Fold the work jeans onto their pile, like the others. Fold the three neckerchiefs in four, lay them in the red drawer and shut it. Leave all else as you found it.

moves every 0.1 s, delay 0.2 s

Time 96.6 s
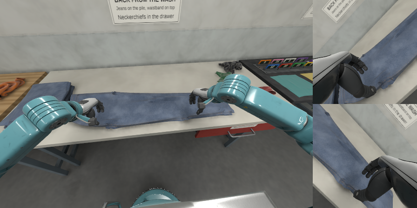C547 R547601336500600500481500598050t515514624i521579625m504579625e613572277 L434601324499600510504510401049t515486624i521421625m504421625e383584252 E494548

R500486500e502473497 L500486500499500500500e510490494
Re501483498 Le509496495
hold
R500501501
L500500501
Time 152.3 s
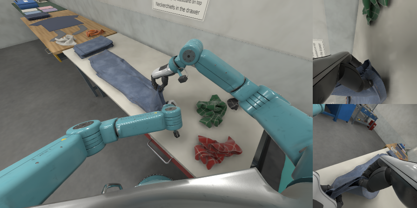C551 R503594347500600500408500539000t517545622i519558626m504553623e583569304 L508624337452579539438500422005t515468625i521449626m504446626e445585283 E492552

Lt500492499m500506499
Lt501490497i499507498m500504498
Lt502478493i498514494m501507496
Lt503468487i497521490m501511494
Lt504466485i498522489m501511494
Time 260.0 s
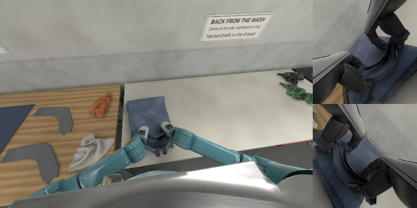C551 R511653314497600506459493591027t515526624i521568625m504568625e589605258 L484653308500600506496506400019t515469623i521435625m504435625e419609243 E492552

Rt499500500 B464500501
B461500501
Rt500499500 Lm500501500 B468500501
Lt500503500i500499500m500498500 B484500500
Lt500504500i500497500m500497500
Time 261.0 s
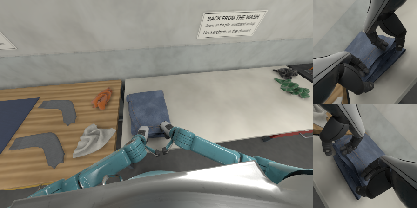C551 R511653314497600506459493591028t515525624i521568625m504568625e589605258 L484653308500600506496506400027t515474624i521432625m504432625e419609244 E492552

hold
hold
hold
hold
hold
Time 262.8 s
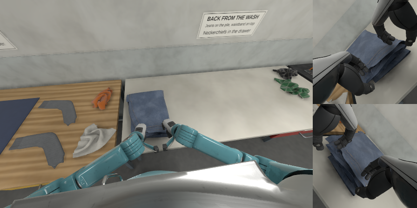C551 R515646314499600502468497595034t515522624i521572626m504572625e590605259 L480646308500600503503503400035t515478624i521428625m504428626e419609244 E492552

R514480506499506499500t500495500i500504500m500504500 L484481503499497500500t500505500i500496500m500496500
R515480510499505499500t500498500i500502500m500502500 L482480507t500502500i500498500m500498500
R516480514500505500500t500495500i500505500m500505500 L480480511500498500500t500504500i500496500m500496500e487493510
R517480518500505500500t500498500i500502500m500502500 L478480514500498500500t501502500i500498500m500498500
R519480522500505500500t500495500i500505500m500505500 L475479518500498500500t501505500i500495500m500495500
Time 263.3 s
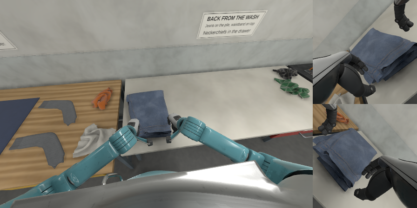C551 R522636317500600500478500597044t515517624i521576626m504577625e592603261 L472636310500600500509500400045t515483624i521423625m504423626e415607246 E492552

R519479525500505500500t501498500i500501500m500501500e508488517 L473479520500498500500t500502500i500498500m500498499
R520479528500505500500t501495500i500505500m500505500 L471479523500497500500t500505500i500495500m500495499
R522478532500504499500t500498500i500502500m500502500 L470479525t500502500i500498500m500498500
R523478535500504500500t500494500i500505500m500505500 L468478527499498501500t500505500i500495500m500495500
R523478536500505500500t500498500i500502500m500502500 L467478529500498501500t500502500i500498500m500498500
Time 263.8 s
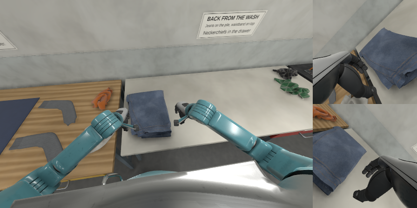C551 R532625328500600500487500599054t515513625i521581626m504581625e596598268 L459625319501600500513500401054t515488624i521419625m504418625e408602252 E492552

R523479535500505500500t500495500i500505500m500505500 L467479529500498500500t500505500i500495500m500496500
R521481533500504500500t500498500i500502500m500502500 L469481527500498500500t500502500i500498500m500499500
R517485528500503500500t500496500i500504500m500504500 L474484522t500504500i500497500m500496500
R513488521501503500500 L481488517501499500500
R508493511 L489494510
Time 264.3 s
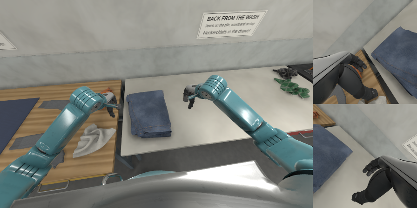C551 R544614346500600500494500600065t515507625i521587626m504587625e597591277 L443614334500600500516500401065t515493624i521413625m504413625e402595260 E492552

R503497504 L496498503
hold
hold
hold
B500499500
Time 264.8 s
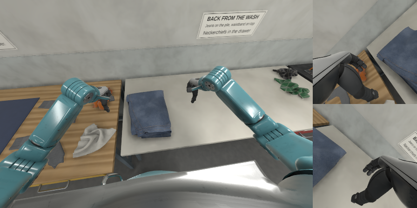C551 R547611352500600500497500600070t515505625i522589626m504590625e597589280 L437611339500600500517500401069t515495624i521411625m504410625e400593262 E492552

B500497500
B500493500
B500489500
R501501500 B500486500
B500482500
B501479500
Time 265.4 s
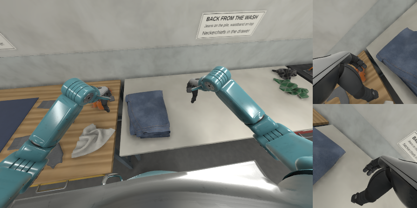C551 R547611352500600500497500600070t515505625i522589626m504590625e598589280 L438611339500600500517500401069t515495624i521411625m504410625e400593262 E492552

B501475500
B500472499
B500468499
B501465500
B501462500
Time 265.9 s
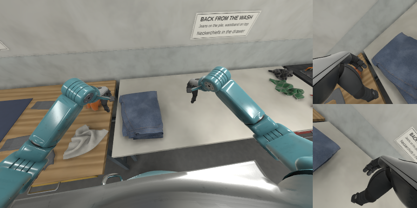C552 R547611352500600500497500600070t515505625i522589626m504590625e599589280 L438611339500600500517500401069t515495624i521411625m504410625e402593262 E492552

B500459500
B500456500
B501453499
B501450499
B501448500
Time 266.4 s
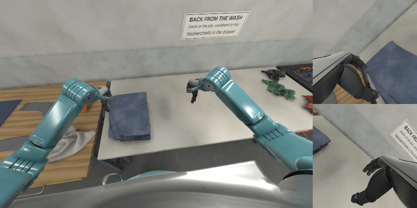C551 R547611352500600500497500600070t515505625i522589626m504590625e598589280 L438611339500600500517500401069t515495624i521411625m504410625e400593262 E492552

B501445500
B501443499
B501440499
B501438500
B501436500
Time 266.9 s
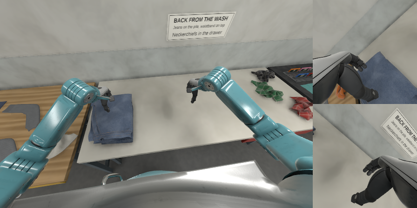C551 R547611352500600500497500600070t515505625i522589626m504590625e598589280 L438611339500600501517500401069t515495624i521411625m504410625e400593262 E492552

B501434499
B501432499
B501431499
B501429500
B501428500
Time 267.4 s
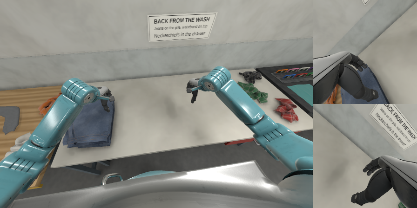C551 R547611352500600500497500600070t515505625i522589626m504590625e601589281 L438611339500600500517500401069t515495624i521411625m504410625e404593262 E492552

B501427499
B501426499
B501425499
B501425499
B501424499
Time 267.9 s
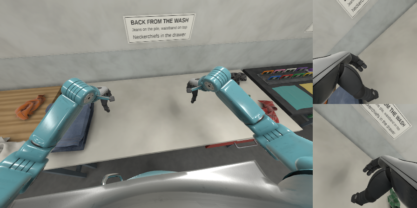C551 R547611352500600500497500600070t515505625i522589626m504590625e598589280 L438611339500600500517500401069t515495624i521411625m504410625e400593262 E492552

B501424500
B501424500
B501424499
B501424499
B501425499
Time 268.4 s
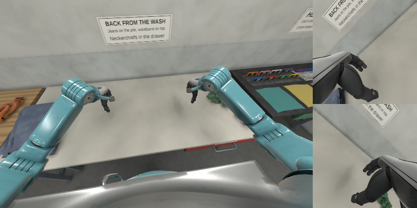C551 R547611352500600500497500600070t515505625i522589626m504590625e602589281 L438611339500600500517500401069t515495624i521411625m504410625e404593262 E492552

B501426500
B501426500
B501427499
B501428499
B501430499
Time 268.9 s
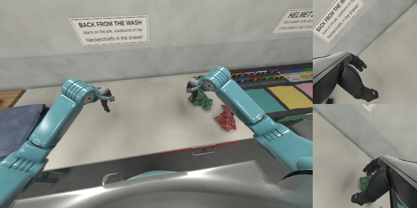C551 R547611352500600500497500600070t515505625i522589626m504590625e598589280 L438611339500600500517500401069t515495624i521411625m504410625e400593262 E492552

B501431500
B501433500
B501434499
B501436499
B501438500
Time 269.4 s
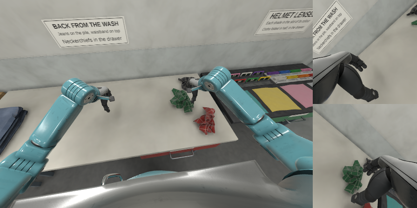C551 R547611352500600500497500600070t515505625i522589626m504590625e597589280 L438611339500600500517500401069t515495624i521411625m504410625e400593262 E492552

B501441500
B501443499
B501446499
B501448500
B501451500
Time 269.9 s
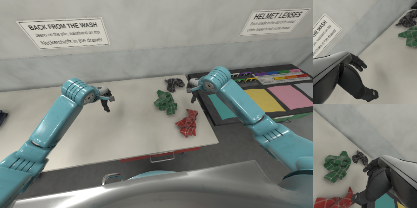C551 R547611352500600500497500600070t515505625i522589626m504590625e597589280 L438611339500600500517500401069t515495624i521411625m504410625e400593262 E492552

B501453499
B500456499
B500460500
B501463500
B501466500
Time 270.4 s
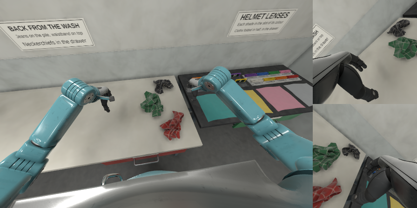C552 R547611352500600500497500600070t515505625i522589626m504590625e597589280 L438611339500600500517500401069t515495624i521411625m504410625e400593262 E492552

B500469500
B500473500
B500476499
B501479499
B501483500
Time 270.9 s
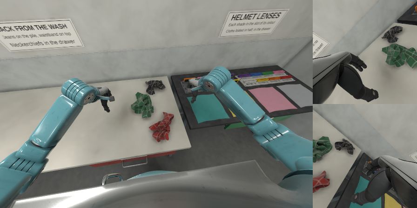C551 R547611352500600500497500600070t515505625i522589626m504590625e597589280 L437611339500600500517500401069t515495624i521411625m504410625e400593262 E492552

B500487500
B500490500
B500494500
hold
hold
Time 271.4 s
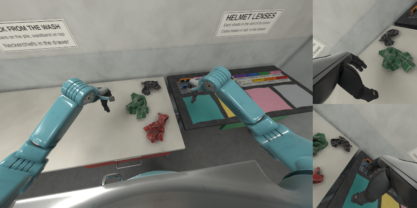C551 R547611352500600500497500600070t515505625i522589626m504590625e597589280 L438611339500600500517500401069t515495624i521411625m504410625e400593262 E492552

hold
hold
hold
E501500
E511500
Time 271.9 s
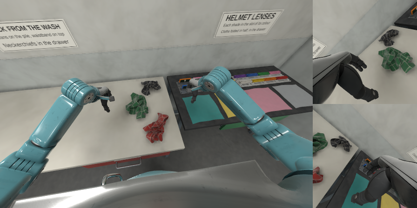C551 R547611352500600500497500600070t515505625i522589626m504590625e598589280 L438611339500600501517500401069t515495624i521411625m504410625e400593262 E492552

E527500
E535500
E528500
hold
hold
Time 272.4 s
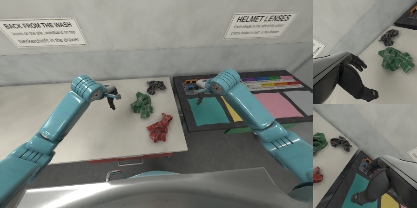C551 R557611348500600500505500600070t515505625i522589626m504590625e601589272 L447611343500600500508500400069t515495624i521411625m504410625e403593270 E497552

hold
hold
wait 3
R500505500e498507500 L500505500e503508499
R500513500e495517499 L500513500e507518498
R500521500e494526499 L500521500e508527497
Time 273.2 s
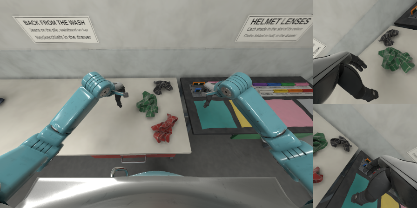C551 R563611344500600500511500599070t515505625i522589626m504590625e603589266 L453611346500600500503500400069t515495624i521411625m504410625e405593275 E500552

R500526501e494529498 L500526500e508530497
R500527500e495529498 L500527500e507530497
R500524500e496527499 L500524500e506528498
R500521500500500500500e496526501 L500522500e506526500
R500520500e497525502 L500520500e505526501
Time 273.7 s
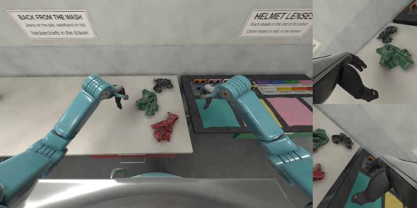C552 R563613343500600500511500599070t515505625i522589626m504590625e601593263 L453613344500600500503500400069t515495624i521411625m504410625e409597272 E500552

R500520500e497526501 L500520500e506527501
R500518500e496526502 L500518500e507527502
R500511500e495521503 L500511500e508522502
Re496511502 Le506512502
hold
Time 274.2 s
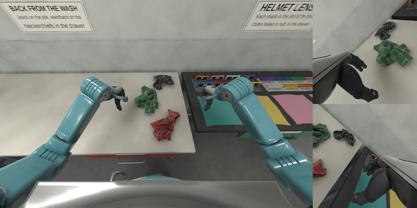C551 R563612340500600500511500599070t515505625i522589626m504590625e598596261 L453612342500600500503500400069t515495624i521411625m504410625e412601269 E500552

hold
hold
hold
R490501503500499500500t500501500i500499500m501498500
R480502507500498500500t500504500
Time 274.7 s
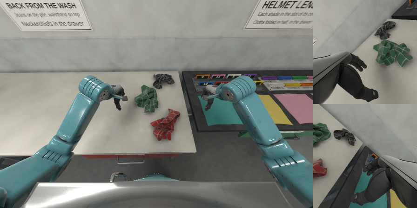C551 R563611340500600500511500599070t515505625i522589626m504590625e598596261 L453611341500600501503501400069t515495624i521411625m504410625e413600269 E500552

R472504510499497500500t501514500i499492500m500495500
R468507512499496500500t500503500i500497500
R467509513499495500500t500501500i500496500m500496500
R468511512499495500500t500503500i500497500
R470514511500495500500t500501500i500499500m500498500
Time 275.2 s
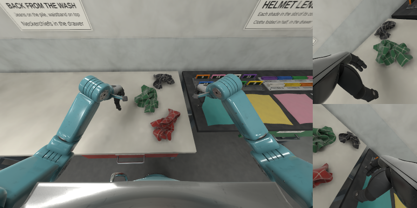C551 R553613343500600499507501600057t516513625i521584626m504585625e591597267 L453611341500600500503500400069t515495624i521411625m504410625e413600269 E500552

R471515511500495500500t500503500i500495500m500495500
R473516511499495500500t500502500m500495500
R475516510499496500500t500505499m500499499
R477518509500496500500t500501500i500498500m500498500 L500500500
R479519509500496500500t500503500i500497500m500498500
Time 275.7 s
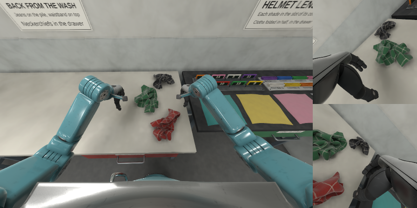C551 R537620350500600497498503600051t515514625i521580626m504580625e580598273 L453611341500600500503500400069t515495624i521411625m504410625e413600269 E500552

R481522508500497500500t500512498i500490498m500494499
R482525507500498501500t500501500i500499500m500499500
R485527506500498501500m500499500
R488526505m500501501
R490522504501499500500
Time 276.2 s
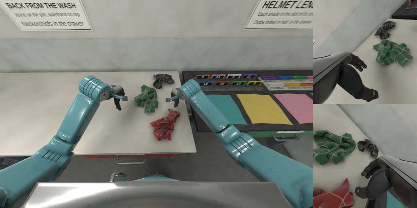C551 R526631354500600496492504600036t516523624i521572625m504576625e572598275 L453611341500600500503500400069t515495624i521411625m504410625e413600269 E500552

R493516503501499500500
R497509502
hold
hold
hold
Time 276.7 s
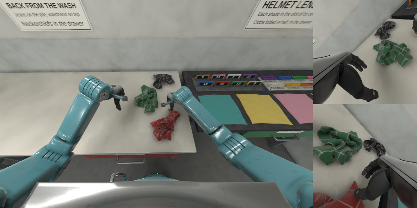C551 R522641356500600497490503599044t515518624i521576626m504577625e568599275 L453611341500600500503500400069t515495624i521411625m504410625e413600269 E500552

R500505499
R500511499
R500513499
R500513499
R501513498
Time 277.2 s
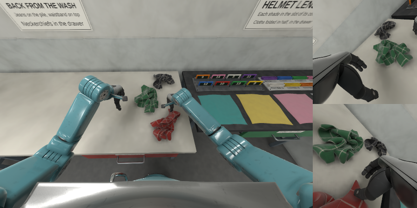C551 R522644356500600497490503599044t515518624i521576626m504577625e568600275 L453611341500600500503500400069t515495624i521411625m504410625e413600269 E500552

R501512498
R501508499
hold
hold
hold
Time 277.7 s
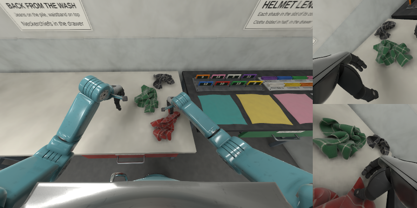C551 R522649355500600497490503599044t515518624i521576626m504577625e567601273 L453611341500600500503500400069t515495624i521411625m504410625e413600269 E500552

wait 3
R500501500
R500502500
R500503500
R500503500
R500504500
R500504500
R500503499
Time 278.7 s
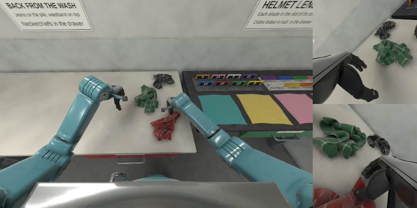C551 R522650355500600497490503599044t515518624i521576626m504577625e567601273 L453611341500600500503500400069t515495624i521411625m504410625e413600269 E500552

R500503499
hold
Rt500499500
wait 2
Rt500502500i500498500m500497500
Rt500506499i500496499m500498499
R500504499t501513498i500491499m500496499
Rt501519496i500487498m500494499
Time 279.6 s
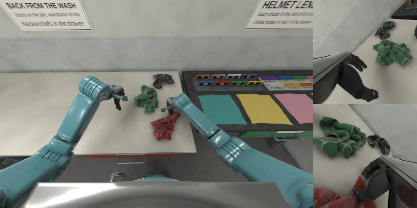C551 R522650356500600497490503599043t515517624i521576626m504576625e567601273 L453611341500600500503500400069t515495624i521411625m504410625e413600269 E500552

Rt501514497m500495499
Rt501519494i499486496m500491498
R500503499t500509498i500492498m500494499
R500503499t500501501i500498500m500497500
Rt499493503i500502502m500499501
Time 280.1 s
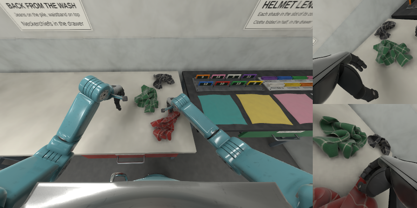C551 R522651355500600497490503599011t517539620i521561623m504568623e567601273 L453611341500600500503500400069t515495624i521411625m504410625e413600269 E500552

R500503500t499493503i500503502m500500502
Rt499493503i500504502
R501504499t499484503i501515503m500508503
R500500500500500500500t499482502i501517502m500510502
R500501501t500482502i501517502m500511502
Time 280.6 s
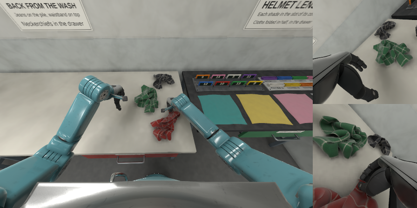C551 R522651356500600497490503599009t516537622i521558623m504563624e567601273 L453611341500600501503501400069t515495624i521411625m504410625e413600269 E500552

Rt500491500i500512501m500508501
Rt500501500i500508501
Rt500504500
Rt500504500i500503501m500502501
Ri500502501m500500501
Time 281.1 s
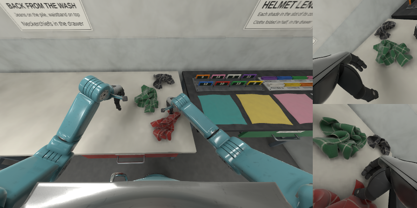C551 R522650356500600498490502599041t515519624i521575625m504574625e567601273 L453611341500600500503500400069t515495624i521411625m504410625e413600269 E500552

R501503500i500501501
Ri500501500m500499500
Ri500500499
R501501499t500504500i500493499m500494499
R501496498i500494500
R500489498t500504500m500494500
R500484498t500504500i500495500m500495500
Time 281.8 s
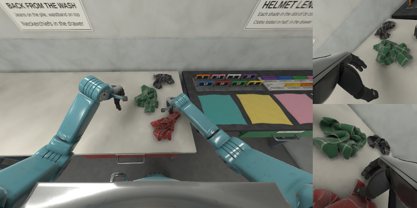C552 R522650355500600497490503599030t515525624i521570625m504569625e567601273 L453611341500600500503500400069t515495624i521411625m504410625e413600269 E500552

R500482498t500504500i500494500m500495500
R500482498t500504500i500494500m500495500e506496504
R499482498t500504500i500494500m500495500e510493508
R498482497t500504500i500494500m500495500e509493508
R498483497t500504500i500494500m500495500
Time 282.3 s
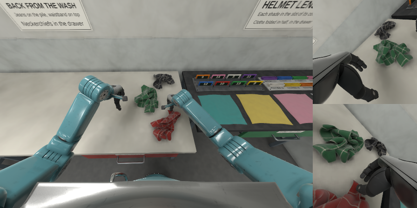C551 R522641354500600498490502599016t515531624i521562626m504562625e570600274 L453611341500600500503500400069t515495624i521411625m504410625e413600269 E500552

R497482497t500504500i500494500m500495500
R497483497t500504500i500494500m500495500
R497485497t500505500i500494500m500495500
R497487498t499505500m500495500
R497490498t499505500i500497499
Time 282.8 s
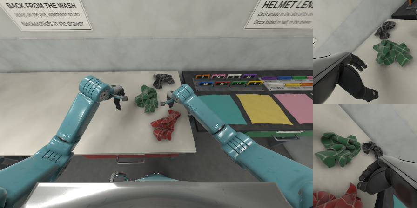C551 R521633353500600498490502599004t516536624i521554626m504555626e571598276 L453611341500600500503500400069t515495624i521411625m504410625e413600269 E500552

R498494499t500505500
Rt501505498i500496498m500498499
Rt502514494i499490496m500495497
Rt502514494i499489496m500495497
Rt501505498i499495498m500498499
Rt501501500i499497499m500500501
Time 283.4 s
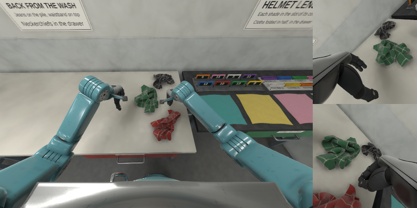C551 R520629352500600497490503599000t515542624i522551625m504550625e571598277 L453611341500600500503500400069t515495624i521411625m504410625e413600269 E500552

R500500500500498500500t500499500i500501500m500502501
R500501501500495500500t500497500i500504500m500505500
R501502501500493500500t500492500i500510501m500510500
R502504501500492500500t500497500i500504500m500505500
R502505501500492500500t500494501i499507500m500507501
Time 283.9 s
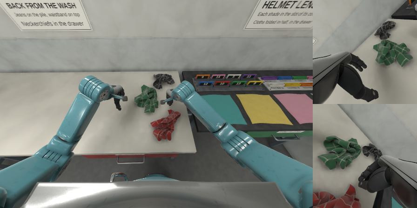C551 R520629353500600497485503599000t515540624i522553625m504552625e571597277 L453611341500600500503500400069t515495624i521411625m504410625e413600269 E500552

R502505501500491500500t501497500i499503499m500503500
R501505501500491500500t501492500i500508499m500508500
R501506501500491500500t500498500i500502500m500502500
R501507500499492500500t500494500i500506500m500506500
R501508500499492500500i500503500m500503500
